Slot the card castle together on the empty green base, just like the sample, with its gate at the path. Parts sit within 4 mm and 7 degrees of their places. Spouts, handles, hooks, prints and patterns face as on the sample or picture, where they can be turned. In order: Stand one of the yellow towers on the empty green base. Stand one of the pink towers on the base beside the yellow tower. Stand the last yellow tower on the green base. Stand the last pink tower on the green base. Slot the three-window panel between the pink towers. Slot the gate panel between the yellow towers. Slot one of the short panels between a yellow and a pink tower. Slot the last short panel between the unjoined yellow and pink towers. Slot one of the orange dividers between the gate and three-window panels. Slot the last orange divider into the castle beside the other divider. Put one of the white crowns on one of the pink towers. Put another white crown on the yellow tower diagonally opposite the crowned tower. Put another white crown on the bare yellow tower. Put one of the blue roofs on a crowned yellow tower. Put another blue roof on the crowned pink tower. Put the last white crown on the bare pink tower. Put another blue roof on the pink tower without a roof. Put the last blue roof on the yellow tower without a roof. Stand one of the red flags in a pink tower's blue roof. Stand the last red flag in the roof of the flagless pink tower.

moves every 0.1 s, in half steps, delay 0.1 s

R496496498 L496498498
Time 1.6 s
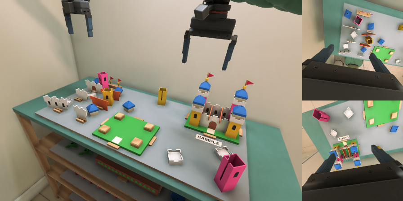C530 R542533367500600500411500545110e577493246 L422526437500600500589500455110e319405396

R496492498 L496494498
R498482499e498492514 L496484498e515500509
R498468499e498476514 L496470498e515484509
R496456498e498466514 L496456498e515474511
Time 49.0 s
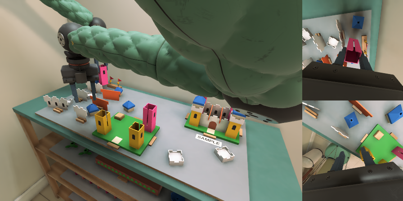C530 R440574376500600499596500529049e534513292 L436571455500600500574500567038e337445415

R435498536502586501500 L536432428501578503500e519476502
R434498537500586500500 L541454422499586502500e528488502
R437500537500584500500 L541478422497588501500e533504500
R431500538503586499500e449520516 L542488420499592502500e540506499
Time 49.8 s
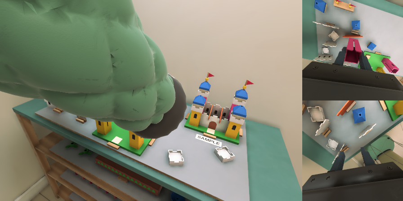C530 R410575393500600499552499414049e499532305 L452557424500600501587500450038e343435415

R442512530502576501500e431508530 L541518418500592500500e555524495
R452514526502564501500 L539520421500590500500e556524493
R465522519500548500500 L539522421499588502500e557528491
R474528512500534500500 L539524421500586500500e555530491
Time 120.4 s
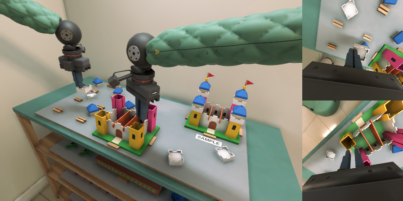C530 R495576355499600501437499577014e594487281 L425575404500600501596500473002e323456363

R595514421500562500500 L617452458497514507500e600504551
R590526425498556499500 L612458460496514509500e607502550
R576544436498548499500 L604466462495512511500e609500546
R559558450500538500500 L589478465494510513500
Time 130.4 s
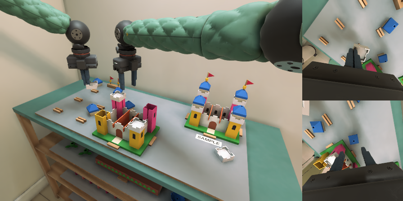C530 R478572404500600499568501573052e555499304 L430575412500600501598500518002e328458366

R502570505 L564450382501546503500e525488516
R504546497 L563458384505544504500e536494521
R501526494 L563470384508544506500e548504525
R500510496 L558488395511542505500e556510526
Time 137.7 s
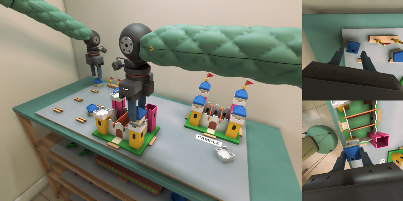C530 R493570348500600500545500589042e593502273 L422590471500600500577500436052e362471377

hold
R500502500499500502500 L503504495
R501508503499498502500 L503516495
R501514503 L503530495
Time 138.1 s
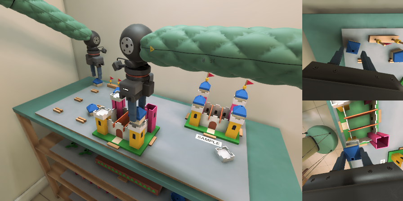C530 R493571349500600500544500590042e593502273 L422592471500600500577500436052e362471377

R499518502 L502538496
R500518500 L502532496
R501514498 L497518496
R500504496 L499504497
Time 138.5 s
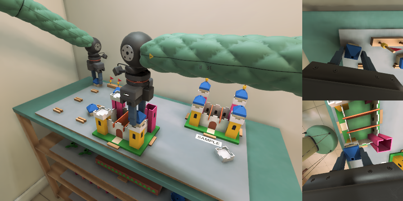C530 R492576350499600499544501590042e592503273 L422600471500600500577500436052e366477376

R499498493
R498498490
R498500490
R499502493 L502494496
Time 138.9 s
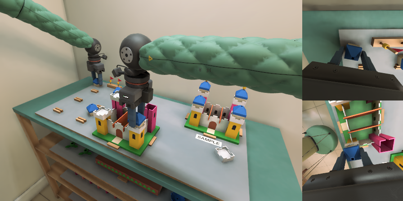C530 R492576348499600500544500590042e592504272 L422600471500600500577500436052e367478376

hold
R501502498
R502502501
hold
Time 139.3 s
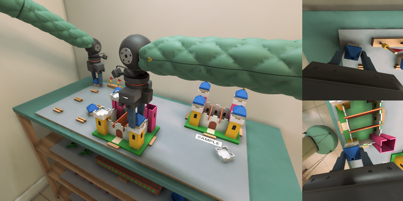C530 R492576348499600500544501590042e592504272 L422600471500600500577500436052e367478376

R503500499500500500500
hold
hold
R501498498500500500512 L500494496500500500488
hold
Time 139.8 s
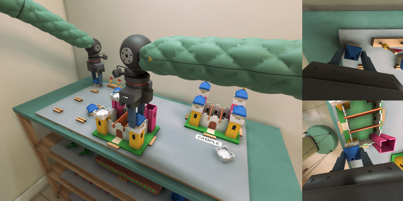C530 R492576349499600499544501590042e591504272 L422600471500600500577500436052e367478376

hold
R501496498
hold
R502492496 L501492498
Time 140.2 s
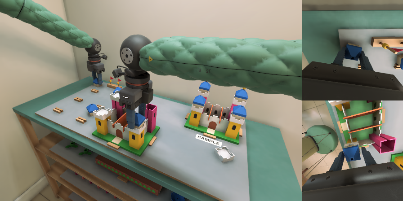C530 R492577349499600499544501590054e591504272 L422600471500600500577500436042e367478376

R500484496 L502478496e528502506
R500470496 L505462489
R502450496 L519438469502498501500
R509436495500502500500 L532426440500496500500
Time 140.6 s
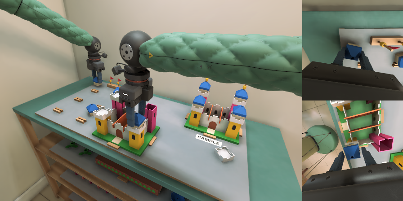C530 R492573349499600499544501590054e592503273 L423597470500600500577500436042e364474377

R528446491500510500500 L546420416500492500500e468454503
R555466491500518500500 L556426398500492500500e471456500
R587492488500528500500 L565434389500492500500e480466500
R609514485500536500500 L566444387497490501500e491476500
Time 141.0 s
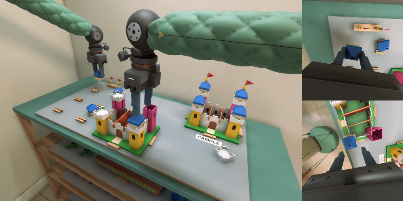C530 R498563348499600499550501586054e598498269 L432581454500600501580500440042e352461376

R618530484500540500500 L568448384497490501500e502478505
R618540484500540500500 L566450383497490501500
R616546484501540498500 L565454385498490499500
R615546485501540498500 L563456384498492499500e518488508
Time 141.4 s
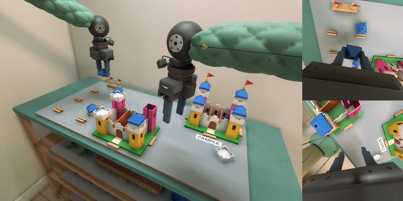C530 R523569345499600499573501568054e609498253 L446570429500600501584501446042e347454375

R614554483501538498500 L565458380500492500500
R611554484501536498500 L566462383500490500500
R600556485500534500500 L562470392497490501500
R583554488500528500500 L555480406497492501500e546502515
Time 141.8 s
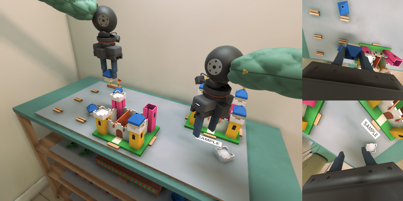C530 R548581342500600500590501544054e616500237 L460561404500600501588500452042e349451376

R557550491501520498500 L543498427
R536544495501512498500 L529512447500496500500
R515534496 L511520472
R503520499 L502520490
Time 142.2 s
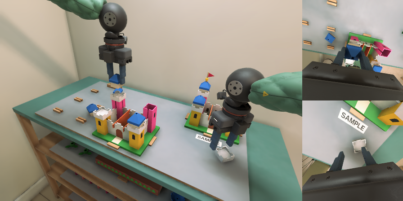C530 R562593340499600499596501529054e616502231 L470561388499600501590501456042e355452378

R496510498 L499512497
R497504496 L498504499
hold
hold
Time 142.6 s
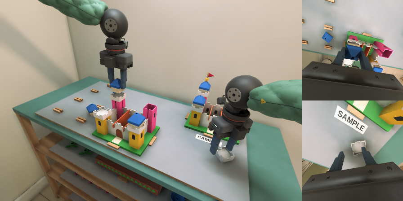C530 R563596340500600500596500529054e615503231 L471564387500600500590500456042e357454379

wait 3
L499498497
hold
L498500499
L498500499
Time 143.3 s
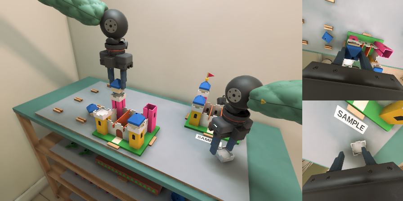C530 R563596340500600500596500529054e615503231 L471564387500600500590500456042e356454378

hold
hold
R500508500502500501460 L499504497
R500520500 L500512496498502499500
R498524499 L500518496
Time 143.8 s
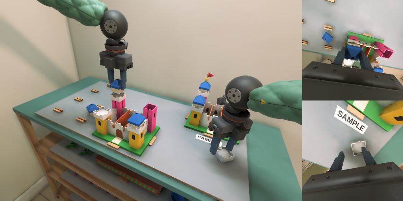C530 R563596340500600500596500529054e615504231 L470565387500600500590500456042e357455378

R498520499 L499520497
R498510499 L499518497
L499512497
hold
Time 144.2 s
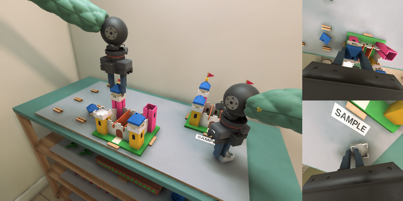C530 R563602340499600500596501529014e614506231 L471570387500600499590500456042e357457378

hold
hold
R501498498500500500486 L499500497500500500514
L499498497
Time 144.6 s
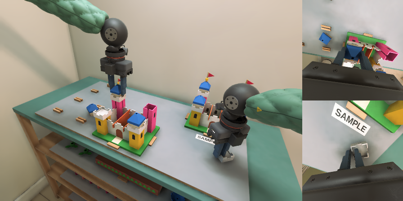C530 R563602340499600500596500529014e614506231 L471570387500600500590500456042e357458378

hold
R499496497
hold
R499494497 L499492497e515496505
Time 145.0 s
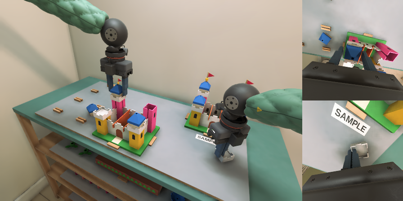C530 R563602340499600500596500529002e614506231 L471571387500600500590500456056e357458378

R498482499 L499480497
R495466502500502500500 L501466498
R477444511500508500500 L500448500500502500500
R454428523500516500500 L497436505500506500500
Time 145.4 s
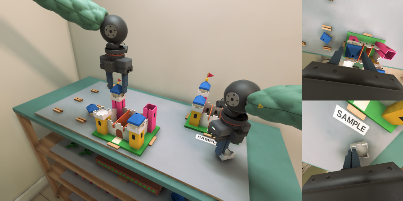C530 R562599340499600500596500528002e615505231 L470568387500600500590500456056e357455378

R426424536500524500500e478498561 L492446527500518500500
R407428547500530500500 L487466551500534500500
R399436554498532499500 L482496582500552500500e515492505
R397444555498534499500 L477522606500568500500e523504507
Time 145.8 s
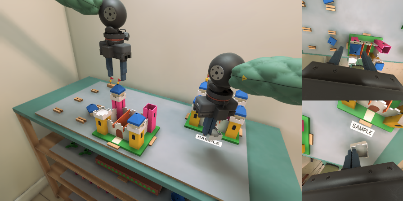C530 R547582348499600501599501511002e611504241 L469556393500600500582500443056e354450378

R395448555498536499500 L473538613501574498500e530518507
R394452552496536498500 L472548611503576499500e536530508
R394452552495534497500 L475554610503574499500e549538509
R395458550493534497500 L478562604502570501500e556546508
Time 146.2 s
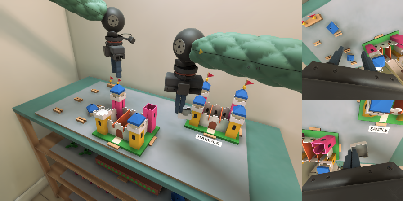C530 R524571361500600498599499484002e598508260 L464564418500600499540499409056e356451379

R409468544490532493500 L480566590502562501500e560552508
R419480537490528493500 L483572574502552501500e562558505
R441496527489520495500 L489568548503534499500e556556502
R462512515491512496500 L496558522503520499500
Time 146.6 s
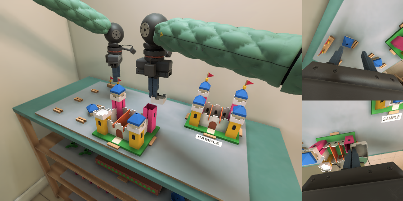C530 R503565372503599491592493461002e581510278 L459580439500600499495499400056e365460380

R483520503495506497500 L499540506
R495518497496502498500 L502522496
R500510496 L502510496
R502504496 L500504496
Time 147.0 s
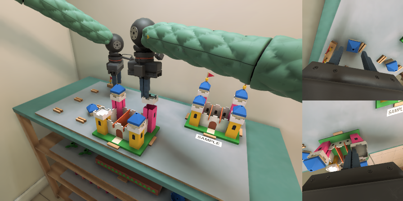C530 R497569374505599484589488456002e574511283 L458590442500600500486500401056e369466380

L499500497
hold
hold
hold
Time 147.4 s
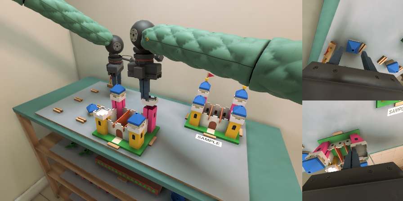C530 R498570374505599484589488456002e574511283 L458591442500600500486500401056e370467379

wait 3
L502494496
hold
L502494496
R502496496
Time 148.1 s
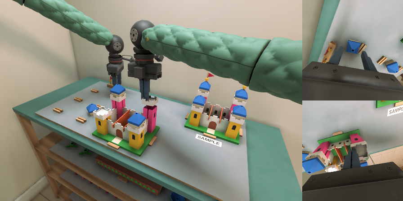C530 R498570374505599484589488456002e574511283 L458591442500600500486500401056e370466380

hold
R501498498
R501504498 L502504496
R499508497 L502516496
R500510496497500501500 L502530496501502503500
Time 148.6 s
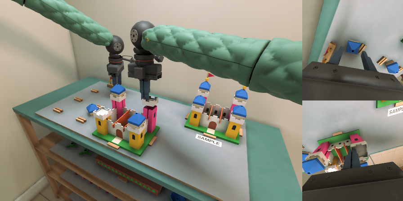C530 R498571374505599484589488456002e574512283 L458592442500600500486500401056e370467380

R502506496 L502536496
R504502491500500500500 L503532495500500500500e538532498
R502500486 L500518496
R501500487506500501500 L501504498
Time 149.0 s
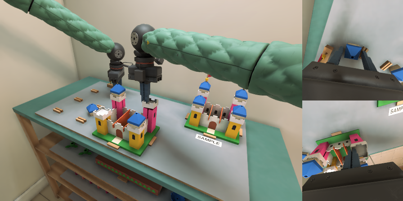C530 R498572374505598483589488456002e573512282 L459599442500600500485500401056e374471379

R502500492510500502500
R501502494515500505500
R502504496519500507500
R501504498516500508500
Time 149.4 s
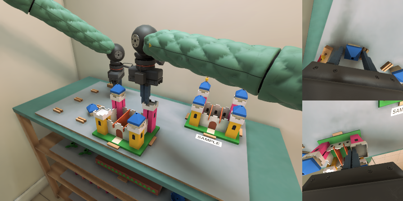C530 R498573372502600493589495455002e577514279 L459600442500600500486500401056e374472379

R500504500511500505500
R500502500
R503502499
R501502498
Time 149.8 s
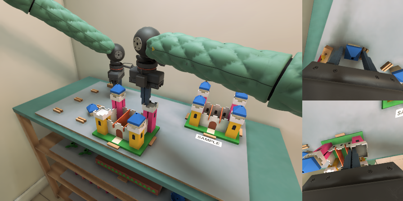C530 R498574373500600500589500455002e579515275 L459600442500600500486500401056e374472379

R502502496500500500500
hold
hold
hold
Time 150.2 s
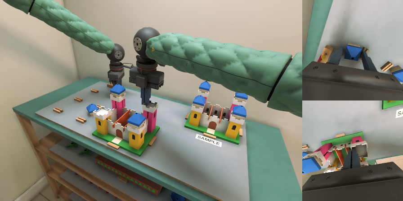C530 R498574373500600500589500455002e579516275 L459600442500600500486500401056e374472379

R502500496500500500512
hold
hold
hold
hold
